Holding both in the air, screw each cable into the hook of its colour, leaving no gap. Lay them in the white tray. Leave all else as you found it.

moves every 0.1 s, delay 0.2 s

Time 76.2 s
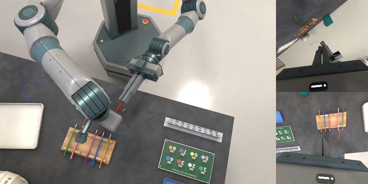C571 R475690289500600500415500552002e425637357 L488689310447500415573448455004e569712435

L501499501460499434500e502495497
L501499501460499434500e502495497
L501499501460499434500e501496498
L501499501460500435500e501497498
L501499502460500435500e501497498
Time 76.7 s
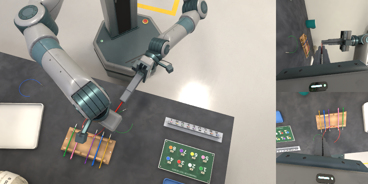C571 R475690289500600500415500552002e425637357 L488689310447500415498400501004e571711435

L500498502460500435500e502496498
L500498502459499435500e503494497
L500498501459499435500e508488495
L501499501460499435500
L501499501462500438500
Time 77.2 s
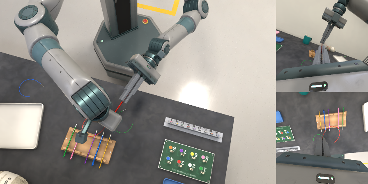C571 R475690289500600500415500552002e425637357 L488689310447500415426451546004e572710434

L501499502472500454500
hold
hold
hold
hold
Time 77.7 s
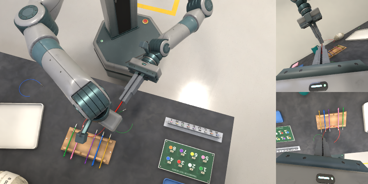C571 R475690289500600500415500552002e425637357 L488689310447500415420534550004e575706433

hold
L500499501512499519510e487512503
L500499501524499539509
L500499501534500555500
L501498502538500562500
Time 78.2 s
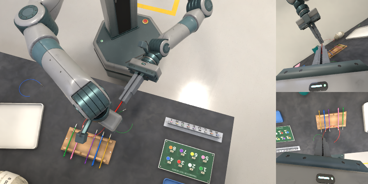C571 R475690289500600500415500552002e425637357 L488689310447500415420533550006e574707433

L501498502539500564500e456530513
L501499502540500564500
L500499502540500564500
L500499502540500565500e458518509
L501499502539499565500e474510505
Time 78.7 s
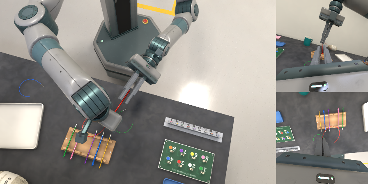C571 R474690289500600500415500552002e425637357 L488689310447500415430443543013e560719438

L501499501539499565500e489504502
L501499501540499564500e496500500
L500499502540500565500e499499499
L500498502540500565500e500498499
L500498502540500565500e501498499
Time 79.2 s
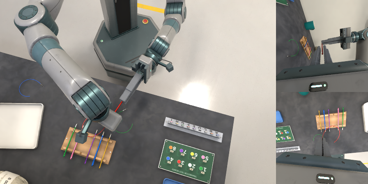C571 R475690289500600500415500552002e425637357 L488689310448500415506400496013e550724441

L501498502540500565500e501498498
L501498502540500565500e501499498
L501498501540500565500e501499499
L500498501540500565500e501498499
L500498501540500565500e501498499
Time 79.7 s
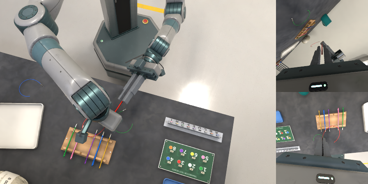C571 R474690289500600500415500552002e425637357 L488689310447500415576456453013e549724441

L500499502540500565500e501498499
L501499502540499565500e501499499
L501499502540499565500e501499499
L501498502540500565500e500499499
L500498502540500565500e500498499
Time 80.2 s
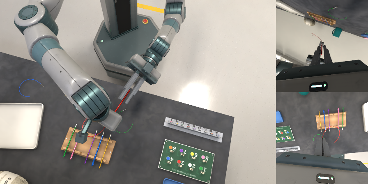C571 R475690289500600500415500552002e425637357 L488689310447500415571555456013e549724441

L500498502540500565500e500498498
L500499501540500565500e501498498
L500499501540500565500e501498498
L501499501538500562500e501498498
L501498502528500545500e501498498
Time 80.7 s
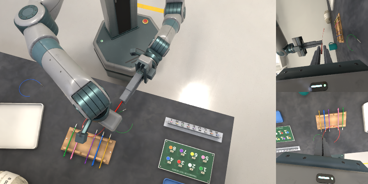C571 R474690289500600500415500552002e425637357 L488689310447500415496600503013e549724441

L501498502516500526500
L500498502507500511500
L500499502502500504487
hold
hold
